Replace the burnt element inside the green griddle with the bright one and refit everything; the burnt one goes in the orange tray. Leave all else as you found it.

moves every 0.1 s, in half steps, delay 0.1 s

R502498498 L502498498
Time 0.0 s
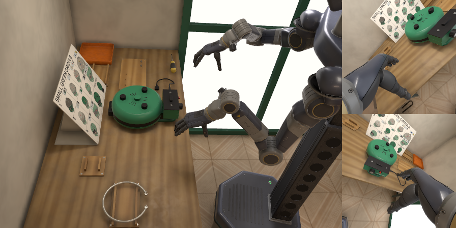C544 R560706554500600500401500517096t515488623i521606624m504606625r487607622l472604602e625691608 L540726465500600500599500483096t515512623i521394624m504394625r487393622l472396602e619728448

R502494498 L502494498
R502482498e500484500 L502482500e498484500
R502468498e502468500 L502468500e502466500
R502456500e500458500 L502456498e500456500
R502448498e494454499 L502448498e492456501
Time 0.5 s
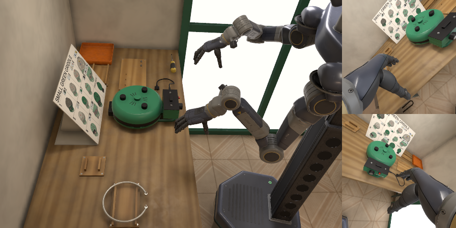C544 R560699554500600500401500517096t515488623i521606624m504606625r487607622l472604602e625684608 L540719465500600500599500483096t515512623i521394624m504394625r487393622l472396602e619722448

R502448498e494454499 L502448498e490456501
R502456500e498458500 L502458498e498458502
R502460500e500460500 L502460500e500460500
R502460498e500460500 L502460500e498460500
R502458498e498460500 L502458498e498460500
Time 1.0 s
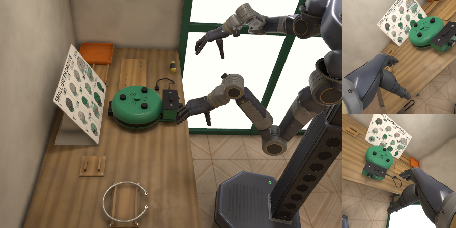C544 R559686554500600500401500517096t515488623i521606624m504606625r487607622l472604602e624672608 L540707465500600500599500483096t515512623i521394624m504394625r487393622l472396602e618711449

R502460498e500460500 L502460498e500460500
R502466498e504464500 L502466498e504460500
R502478498e506472499 L502478498e510468499
hold
hold
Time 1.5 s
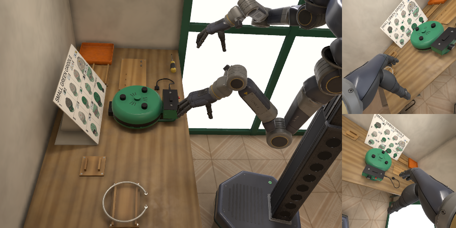C544 R559679554500600500401500517096t515488623i521606624m504606625r487607622l472604602e625664608 L540699465500600500599500483096t515512623i521394624m504394625r487393622l472396602e619702449

R502498498
hold
hold
hold
Rr500497501
Ri501500500m501500500r500476499l501488505
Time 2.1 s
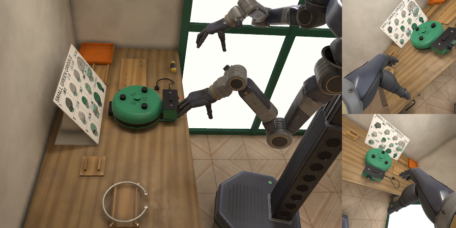C544 R560679554500600500401500517096t515488623i521606624m504606625r487606622l472604602e625664608 L540700465500600500599500483096t515512623i521394624m504394625r487393622l472396602e619702448

Ri502500500m502500500r501442481l505457504
Ri502500500r502441455l507438480
Rr503464451l505451456
Rl503479459
hold
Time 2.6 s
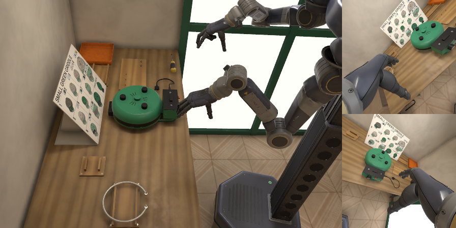C544 R560679554500600500401500517096t515488623i523606624m506606625r490540575l479538574e625664608 L540700465500600500599500483096t515512623i521394624m504394625r487393622l472396602e619702448

Rl500502493
Rr500500498
Rr500500498l500501497 Lr500504501
Rr500501496 Li501500500m501500500r500524499l501512505
Li502500500m502500500r501557481l505543504
Rr500500498 Li502500500r502559455l507562480
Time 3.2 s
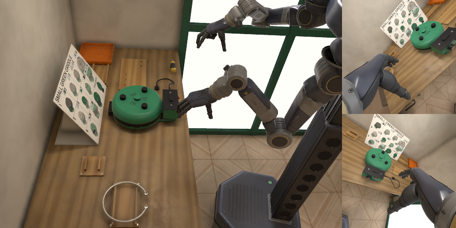C544 R560679554500600500401500517096t515488623i523606624m506606625r490540567l479539560e625664608 L540699465500600500599500483096t515512623i522395624m505394625r487411622l473404606e619702448

Lr502536451l505549456
Lr501510469l502520460
Ll500501478
Lr501500498l500499492
Re499510492 Lr501500498l501500495
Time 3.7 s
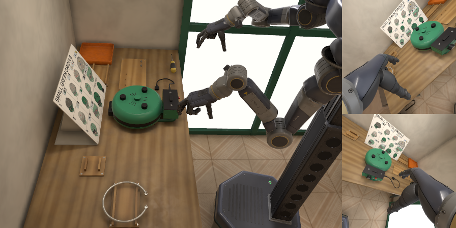C544 R560679554500600500401500517096t515488623i523606624m506606625r490540566l479539560e625664608 L540699465500600500599500483096t515512623i523394624m506394625r489460571l478461564e619702448

Re497540471 Lr500500496
R502498498e494564451
Re493566441 Lr500500498
Re493560439
Re493554437
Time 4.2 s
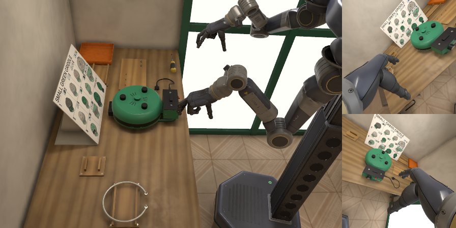C544 R559679554500600500401500517096t515488623i523606624m506606625r490540566l479539560e624679595 L540699465500600500599500483096t515512623i523394624m506394625r490460567l479461559e619702448

Re493548437
Re493542437
Re495536437
Re495530439
Re495526441
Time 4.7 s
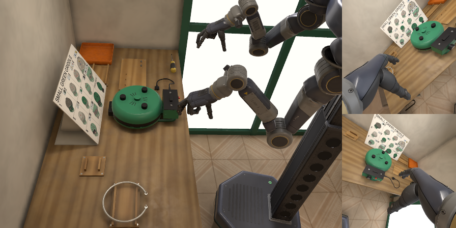C544 R560679554500600500401500517096t515488623i523606624m506606625r490540566l479539560e622690577 L540699465500600500599500483096t515512623i523394624m506394625r490460567l479461559e619702448

Re495522441
Re498516451
hold
hold
hold
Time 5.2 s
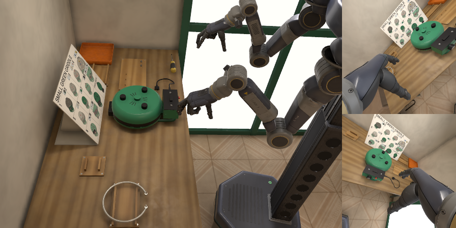C544 R560679554500600500401500517096t515488623i523606624m506606625r490540566l479539560e621693567 L540699465500600500599500483096t515512623i523394624m506394625r490460567l479461559e619702448

R500508496500510500500t500508501i500489501m500492500 L498502486t500492501i500511501m500508500
R501520492500522500500t500512501i500485501m500488500 L494508467500498500500t500488501i500515501m500512500
R500536484500536500500t500512501i501487500m500488500 L488514442500496500500t500488501i501513500m500512500
R499548478500550500500t500512500i501489500m500488500 L485520420500496500500t500488500i501511500m500512500
R497558475502560500500t500513500i500488500m500488500 L481524403500494500500t500487500i500512500m500512500
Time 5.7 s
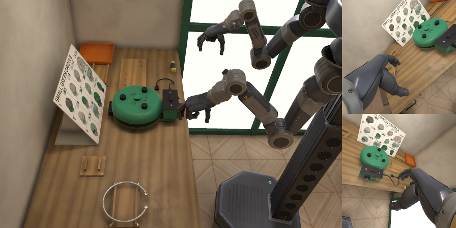C544 R559685552500600499407501537077t515500624i524590625m506594625r490540566l479539560e625696563 L538702456501600500599499485076t515500624i524410625m506406625r490460567l479461559e620702447

R497564473502566500500t500512500i500488500m500488500 L478526397500494502500t500488500i500512500m500512500
R497562473500566502500t500512500i500488500m501488500 L477526399500494502500t500488500i500505500m500512500
R495558477500562502500t500511500i500495500m501488500e504508444 L481524403500494500500t500496500i500505500m500505500
R496558479500562500500t500509500i500495500m500495500e508508416 L481524405500494500500t500497500i500503500m500505500
R499562476500564500500t500502500m500495500e508502408 L479526401500494502500t500501500i500501500m500501500
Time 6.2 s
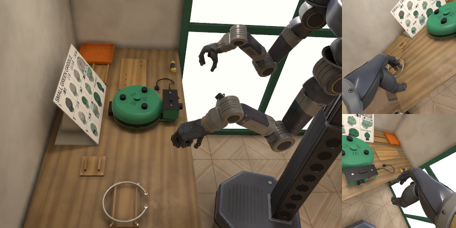C544 R557702545500600500446500584040t515519624i524574625m507574625r490540566l479539560e627699548 L531709428501600501600499491046t515484624i524423625m506422625r490460567l479461559e616701443

R497562473500566500500i500499500m500499500e502494410 L478524397498494502500t501485498i499507499m500508498r500499498l500499499
R497564473500566500500t501508498i499495499m500494498r500500499l500500499e494484413 L478526393498492500500t500495499i500503499m500503499r500500499l500499500
R497564473500564500500t500501500i500499500m500499500r499500500e489478424 L479524401500492500500t501483497i499508499m500508498r500500497l500499498
R499558478500560500500t500509498i500495499m500495499r500500499l500500499e481474439 L482522411500494502500t499506501i500496501m500497501r500500501l500500501
R500544484500548500500t499498501i500502501m500502501r500500501l501500500e479476457 L486516432498496502500r500500501
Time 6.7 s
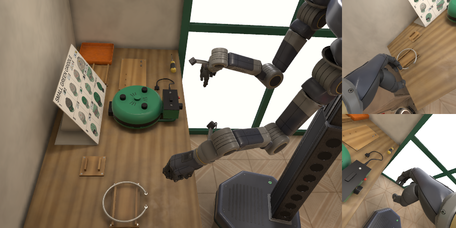C544 R556719539500600500500500600030t516525624i523569625m506570624r490540566l478539559e627696530 L525716402501600501600499497030t516474623i523429624m506429624r490460565l479460559e608698437

R501530490500532500500e483482474 L493510455
R502516496500518502500 L499504476
Rt500498500i500501500 L501498492
L502496500500498500500
R502498502500500500500
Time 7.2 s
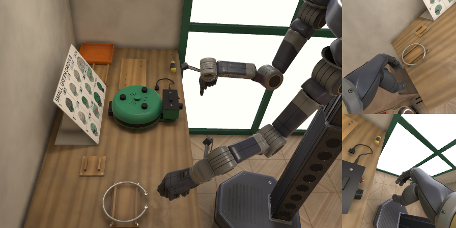C544 R556726536500600500527500596034t515523624i523571626m506571625r490540566l479539559e624692523 L523719390500600500600500498041t515481624i523425626m506425625r490460566l479461560e604695432

hold
hold
hold
hold
R504498502 L506496505
hold
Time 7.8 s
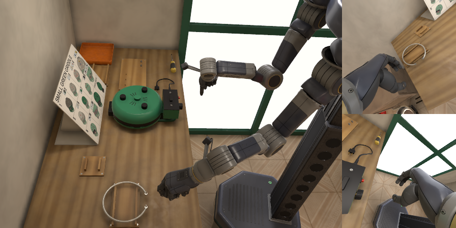C544 R556726536500600500527499596034t515522624i523571626m506572625r490540566l479539559e624692523 L523719390500600500600500499042t515482624i523425626m506425625r490460566l479461560e604695432

hold
R504500502
hold
hold
B505496504
B513489511
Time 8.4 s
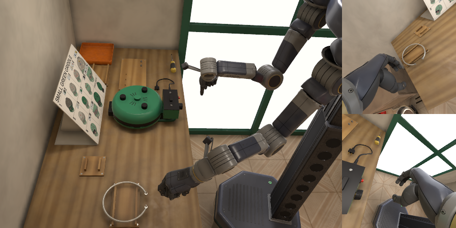C544 R556726536500600501526499596034t515522624i523571626m506572625r490540566l479539559e623692524 L523719390500600501600500499042t515482624i523425626m506425625r490460566l479461560e604695433

B522482518
B530476523
B537470528
B542466533
B546463536
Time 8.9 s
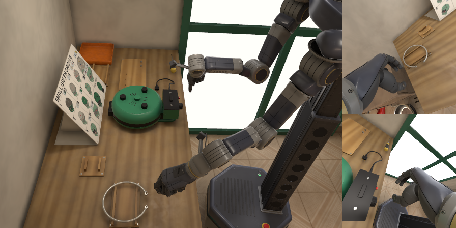C544 R536726542500600500517500599034t515522624i523571626m506572625r490540566l479539559e605692536 L518719394500600500600500509042t515482624i523425626m506425625r490460566l479461560e595695444

B549461539
B550461540
B549461539
B548462537
B545464535
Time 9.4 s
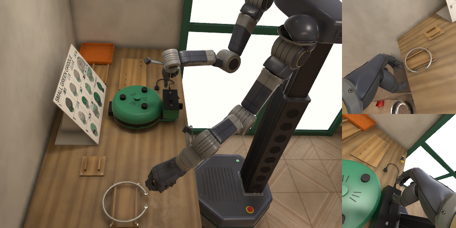C544 R506726547500600500502500600034t515522624i523571626m506572625r490540566l479539559e575692551 L510719397500600500597500524042t515482624i523425626m506425625r490460566l479461560e578695458

B540468532
B533473527
B526479521
R506496499 B518485515
L506498499 B510492508
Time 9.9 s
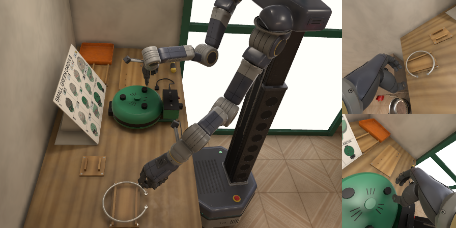C544 R486726548500600500492500600034t515522624i523571626m506572625r490540566l479539559e555692559 L505719399500600500594500533042t515482624i523425626m506425625r490460566l479461560e567695466

hold
hold
hold
hold
hold
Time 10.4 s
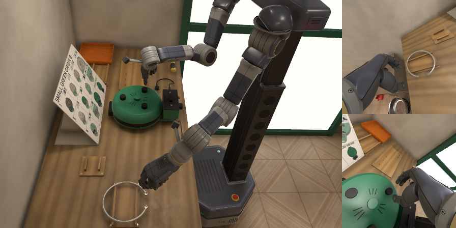C544 R486726547500600501492499600034t515522624i523571626m506572625r490540566l479539559e554692559 L506719399500600501594500534042t515482624i523425626m506425625r490460566l479461560e567695467

hold
hold
hold
hold
R502514504 L502498502
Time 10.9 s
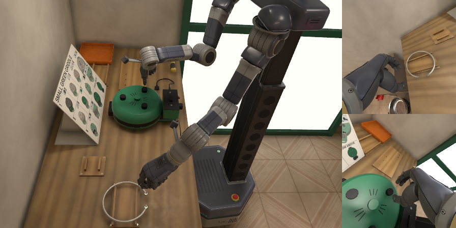C544 R486726547500600501492499600034t515522624i523571626m506572625r490540566l479539559e554692559 L505719399500600500594500534042t515482624i523425626m506425625r490460566l479461560e567695467

R499532506500502500500
R499550506
R499558506498502500500
R502548504
R502530502
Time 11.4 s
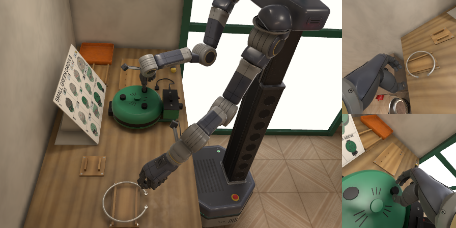C544 R485739548500600500494500600034t515522624i523571626m506572625r490540566l479539559e554693560 L505719399500600500594500534042t515482624i523425626m506425625r490460566l479461560e567695467

R502514502
hold
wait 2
Rt500505500i500494500m500495500
hold
R502498502500498502500t500505500i500494500m500495500
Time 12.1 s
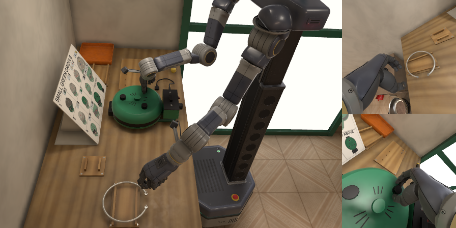C544 R485741548500600500493500600029t515525624i523568626m506569625r490540566l479539559e554694561 L505719399500600500594500534042t515482624i523425626m506425625r490460566l479461560e567695467

Rt500504500i500494500m500495500
R502498502500498500500t500499500i500494500m500495500
Ri500493500m500499500
Rt501511498i499495498m500495498r500500499
R502500502500498500500t502523493i498491496m499491495r500500497l500500498
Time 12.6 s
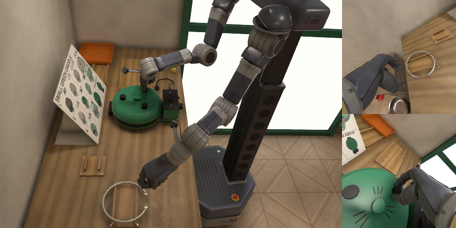C544 R485740548500600500492500600023t515525624i524561627m507565626r490540566l479539559e555694561 L505719399500600500594500534042t515482624i523425626m506425625r490460566l479461560e567695467

Rt503531489i498488494m499487494
R502498502500498500500t503529489i498487495r500500497l501500497
R504498502500496500500i498486495m500487494r500500497
R504496502500488500500r500500497l501500498
R502496502500468500500t501527490r500500497l500500498
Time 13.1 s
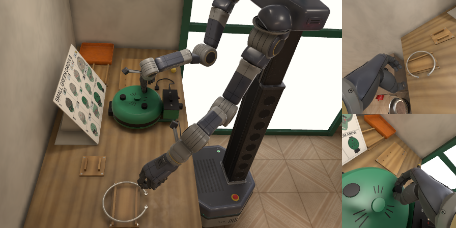C544 R485741548500600500489500599019t516529624i524561625m506564625r490540562l479539556e555694561 L505719399500600500594500534042t515482624i523425626m506425625r490460566l479461560e567695467

R502498502498450500500
R502496502498450500500m499487495r500500497l500500498
R502496504500458500500
R502498504500476502500r500501498l500501498
hold
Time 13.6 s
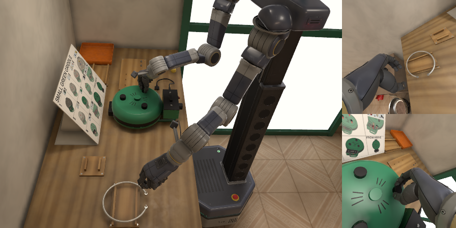C544 R485741548500600500450500587019t516529624i524561625m506563625r490540558l479540553e562700571 L505719399500600501594500534042t515482624i523425626m506425625r490460566l479461560e567695467

R502498504500500500500
Rr499501499l500501499
hold
hold
Rr500502499l500501499
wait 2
R502496504500464500500
R502498504500426500500
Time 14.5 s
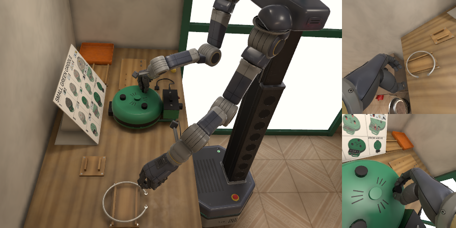C544 R485741547500600500447500585018t515529624i524561625m506563625r490543556l478542551e564701573 L505719399500600501594500534042t515482624i523425626m506425625r490460566l479461560e567695467

R501498506500406500500
R501498506498396500500
R501498506498396500500
R501498506500402502500
R499498506500408502500
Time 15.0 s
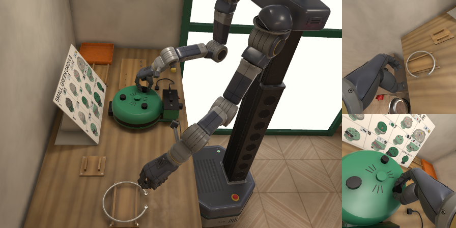C544 R486741547501600500400501509018t516529624i524561625m506563625r490543556l478542551e575705592 L505719399500600501594500534042t515482624i523425626m506425625r490460566l479461560e567695467

R499496508500412502500t500528489i498487495
R499496508498416502500
R497498508498416500500
R497496508500416500500
R495496506500412502500
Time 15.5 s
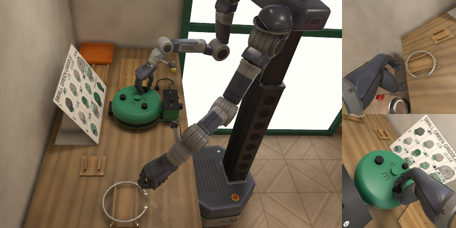C544 R486741547501600500421501438018t516529624i524561625m506563625r490543556l478542551e575704591 L505719399500600501594500534042t515482624i523425626m506425625r490460566l479461560e567695467

R495498506498404502500
R495496506498396500500e407480453
R494496503498392500500
R494496503498390500500
R494496503498390500500
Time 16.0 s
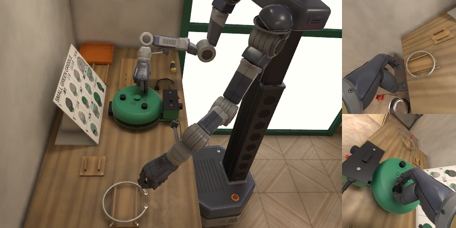C544 R486741548500600501503501400018t516529624i524561625m506563625r490543556l478542551e556701581 L505719399500600500594500534042t515482624i523425626m506425625r490460566l479461560e567695467

R494496501500400500500t499527489 L502498502
R494496501500422502500
R496496502500450502500
R496496500500478500500
R496496500500494500500t499526490m499486494
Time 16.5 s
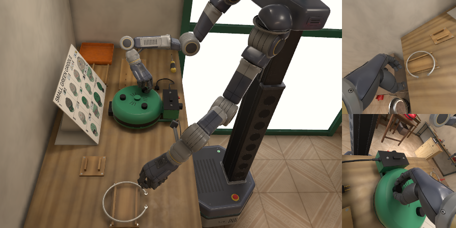C544 R486741548500600501576500435018t516530624i525562625m507564625r490543556l478542551e536691579 L505719399500600500594500534042t515482624i523425626m506425625r490460566l479461560e567695467

hold
hold
R496496500500502502500t500515496i498492498m500492497
R496496498500506502500t500501500i500499500m500499500
R496496498500516502500t500499500i500501500m500501500
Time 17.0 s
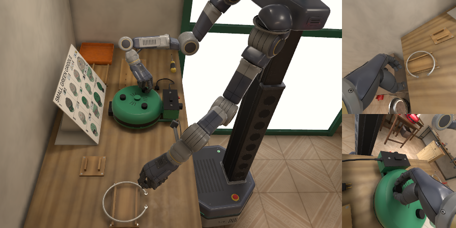C544 R486741548500600501575500434020t515529624i525563626m507565626r490543556l478542551e536692579 L505719399500600500594500534042t515482624i523425626m506425625r490460566l479461560e567695467

R496496500498528500500t500498500i500502500m500502500
R498498500498552500500t500497499i500503499m500503499
R498498498500576500500t500495500i499505499m500504499r500499502l500499501
R502498500500592500500t500496500i499505499m500502499r500499504l500498504
R504498502500602500500i498504500m500501500l501497504
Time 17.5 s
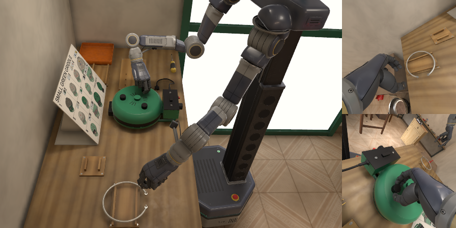C544 R485740548500600500528500404031t515524624i525569625m507570625r490542558l478541552e548698581 L505719399500600500594500534042t515482624i523425626m506425625r490460566l479461560e567695467

R504500504500606500500i499501500r500499506l501499505
R502500502500606502500
R502498502500600502500i500499500r500499505l500500503
R502498502500594500500r500500502
R502500500500590500500r500500502l500500502
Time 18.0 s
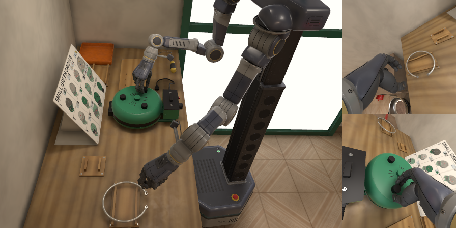C544 R485740548501600501436501423032t515524624i524570625m507570625r490540565l478539558e572704589 L505719399500600501594500534042t515482624i523425626m506425625r490460566l479461560e567695467

R500500500498586500500
R502498500498584500500l501500501
R502500500500584500500
R502500500500584500500
R500498500500592500500
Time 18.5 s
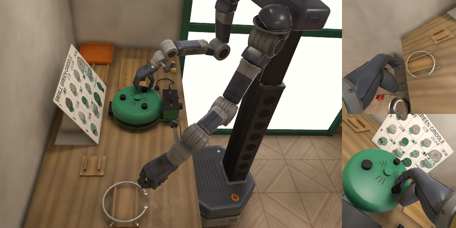C544 R486740548501600500401501485032t515524624i524570625m507570625r490540566l479539559e577704593 L505719399500600500594500534042t515482624i523425626m506425625r490460566l479461560e567695467

R500500502500602500500
R500500502500606500500e456490427
R502498502502608500500
R502498500502608500500
R502500504500608500500
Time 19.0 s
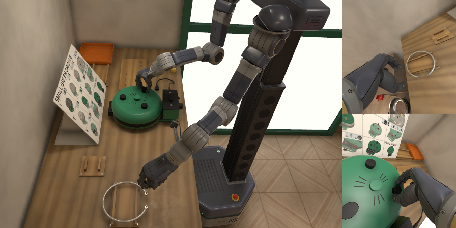C544 R485740548499600500441500580032t515523624i524570625m507570625r490540566l479539559e564701573 L505719399500600500594500534042t515482624i523425626m506425625r490460566l479461560e567695467

R502500504500594498500
R502498502500572498500
R502498502500544500500
R504498502
hold
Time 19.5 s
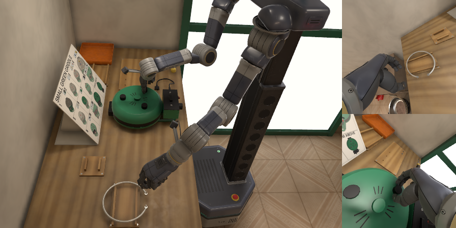C544 R485740548500600500493499600032t515523624i524570625m507570625r490540566l479539559e555694561 L505719399500600500594500534042t515482624i523425626m506425625r490460566l479461560e567695467

R502500502498500500500
R502500502m500499500
Rt500504500i500496500m500495500
hold
R502500502500498500500i500496500m500495500
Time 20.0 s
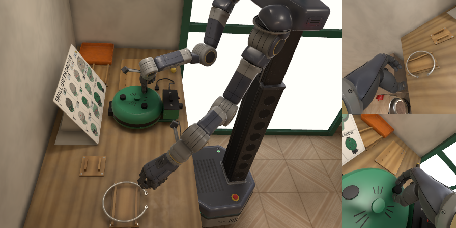C544 R485740548500600500493500600026t515526624i524567625m507567625r490540566l479539559e555694561 L505719399500600501594500534042t515482624i523425626m506425625r490460566l479461560e567695467

Rt500503500i500496500m500498500
R502498502500498500500t500498500i500496500m500500499
R502498502500496500500i500496500
R502500502500494500500i500496500
R502500502500492500500t500505499i500499499m500497499
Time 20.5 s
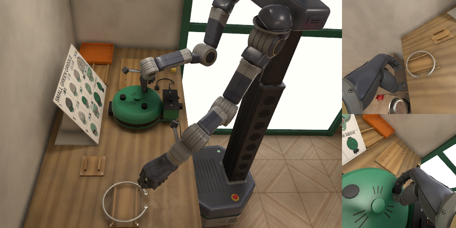C544 R485740548500600500490500600025t515525624i524563625m507566625r490540566l479539559e555694562 L505719399500600500594500534042t515482624i523425626m506425625r490460566l479461560e567695467

R502498502500484500500t501511498i499497499m499495499r500500497l500500498
R502498502500470500500t501515497i499495498m499493498
R502498502500450500500t500511498m500495499r500500497l501500497
R502498502498432500500r500500497
R502500504498416500500r500500497l501500498
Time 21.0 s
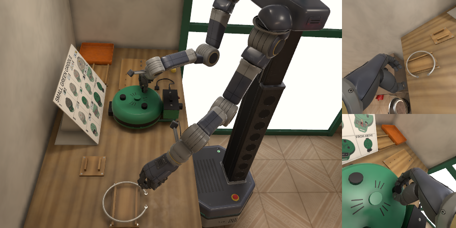C544 R485740548500600500460500592021t516527624i524562625m506565625r490540563l479539557e559697567 L505719399500600501594500534042t515482624i523425626m506425625r490460566l479461560e567695467

R502500504500404502500m500495498r500500497l500500498
R502500504500398502500t499512497r500500497l500500498
R502500504500396500500t499514497m499494498l500500498
R499500506500400500500t499516496i499494499r500501497l500501498
R499500506500406500500t499516495i499493498m500493497l500501498
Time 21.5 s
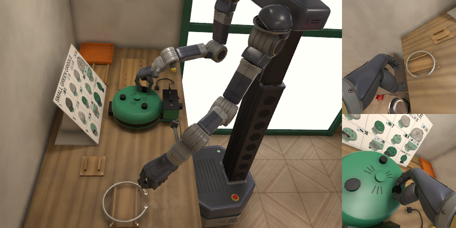C544 R486740547501600500401501513021t516527624i524562625m506564625r490540558l479540553e574704590 L505719399500600501594500534042t515482624i523425626m506425625r490460566l479461560e567695467

R499500506500410502500
R497500508498414502500r499501499l500501499
R497500508498416500500
R497498506500416500500
R497498506500416500500r500501499
